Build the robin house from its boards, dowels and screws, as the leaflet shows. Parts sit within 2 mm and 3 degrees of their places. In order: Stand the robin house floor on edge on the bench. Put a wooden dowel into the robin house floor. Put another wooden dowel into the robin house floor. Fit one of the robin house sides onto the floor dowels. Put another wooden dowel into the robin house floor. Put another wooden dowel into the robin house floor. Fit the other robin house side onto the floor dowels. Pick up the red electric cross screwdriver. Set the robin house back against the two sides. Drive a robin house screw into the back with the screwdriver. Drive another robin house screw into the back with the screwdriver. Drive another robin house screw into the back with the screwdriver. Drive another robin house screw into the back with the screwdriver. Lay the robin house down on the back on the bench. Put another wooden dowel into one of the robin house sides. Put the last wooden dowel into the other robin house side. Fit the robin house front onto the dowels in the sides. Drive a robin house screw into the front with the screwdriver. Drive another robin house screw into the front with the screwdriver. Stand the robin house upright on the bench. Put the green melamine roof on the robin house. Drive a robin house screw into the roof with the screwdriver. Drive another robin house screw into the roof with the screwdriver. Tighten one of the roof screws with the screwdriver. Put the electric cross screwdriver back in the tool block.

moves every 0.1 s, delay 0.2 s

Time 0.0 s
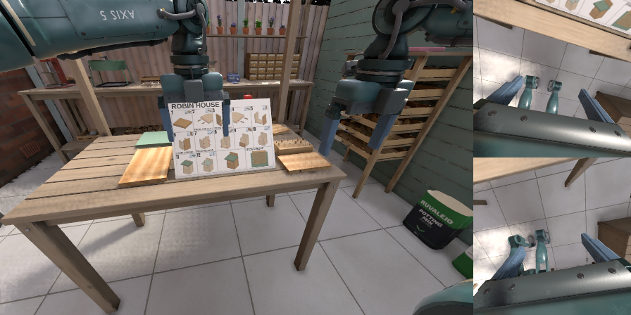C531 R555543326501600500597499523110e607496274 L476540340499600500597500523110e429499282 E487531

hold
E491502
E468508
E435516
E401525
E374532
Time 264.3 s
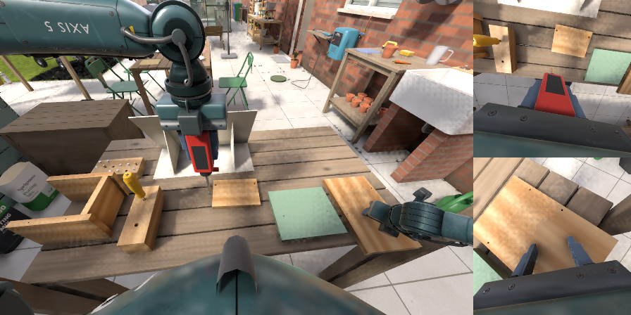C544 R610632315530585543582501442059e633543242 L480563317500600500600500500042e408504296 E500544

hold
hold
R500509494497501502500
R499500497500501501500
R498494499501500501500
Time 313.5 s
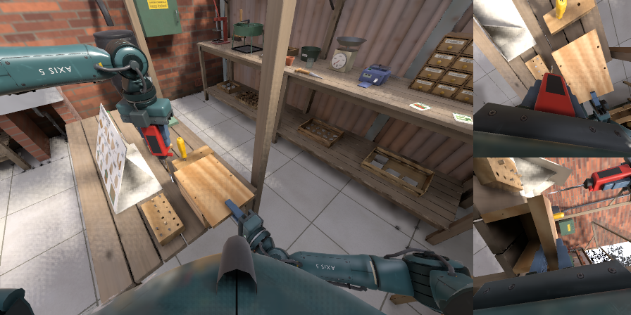C544 R488624325436499577501400500018e592598268 L443576347496600502600504496042e392518292 E500544

L505500503
L501501501
L500500500
hold
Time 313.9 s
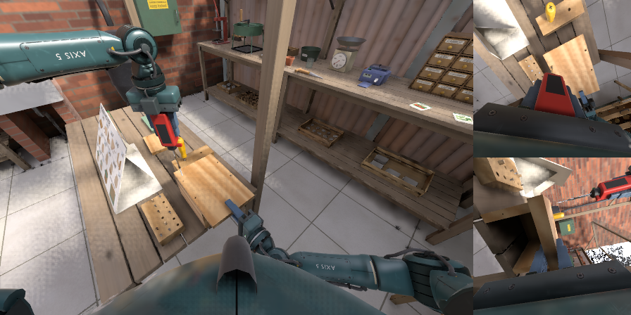C544 R488624325436499576501400500018e592598268 L448572351500600501600500499042e396517295 E500544

hold
hold
L500501498
L500503496
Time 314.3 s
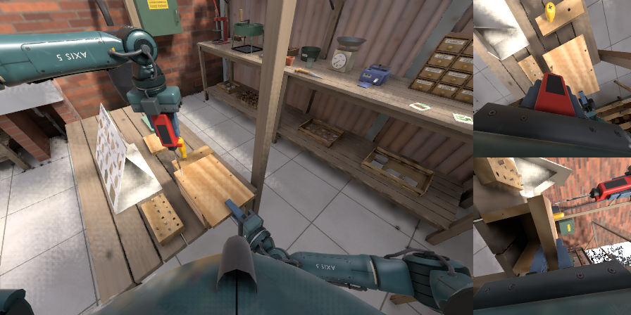C544 R488624325436499577501400500018e592598268 L448573351500600501600500499042e396517295 E500544

L499506493
L499508492
L500507494
L500504497
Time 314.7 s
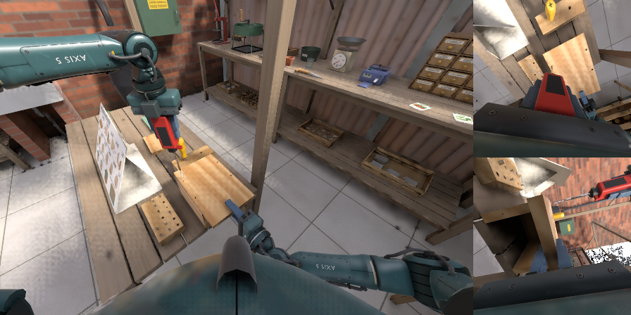C544 R488624325436499577501400500018e592598268 L448574350500600501600500499042e395518294 E500544

hold
hold
hold
L500500500
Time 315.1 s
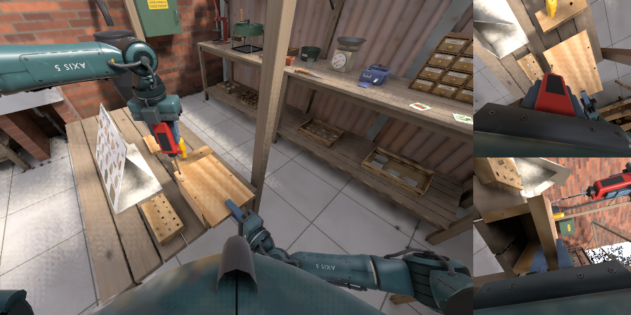C544 R488624325436499577501400500018e592598268 L448577348500600501600500499042e394519294 E500544

L501502500
L501505500
L501507500
L500508500
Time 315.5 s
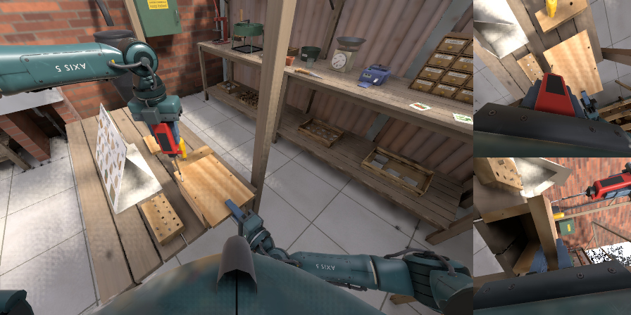C544 R488624325436499577501400500018e592598268 L448577348500600501600500499042e394519294 E500544

L500508500
L500508499
L500508499
L500508499
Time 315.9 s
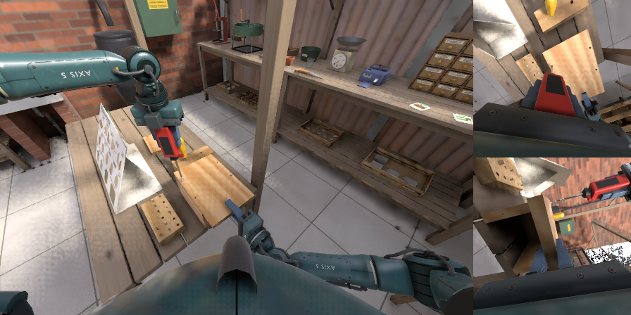C544 R488624325436499577501400500018e592598268 L448581348500600501600500499042e394521295 E500544

L500504500499500500500
hold
hold
hold
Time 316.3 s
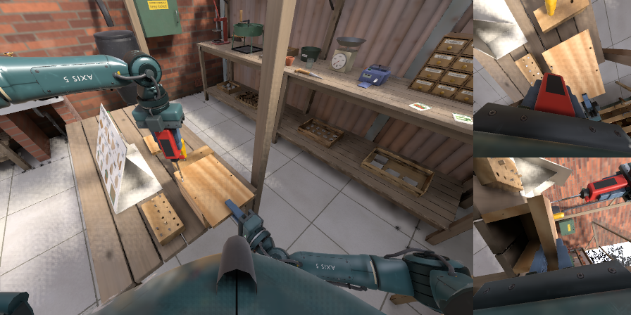C544 R488624325436500576501400500018e592598268 L448582348500600501600500500042e394521295 E500544

L500503500
L500502501
L500501501
hold
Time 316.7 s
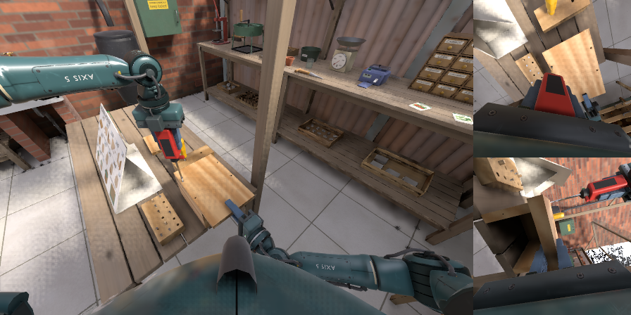C544 R488624325436499576501400500018e592598268 L448582348500600500600500500042e394521295 E500544

hold
L499500500
hold
L499501499
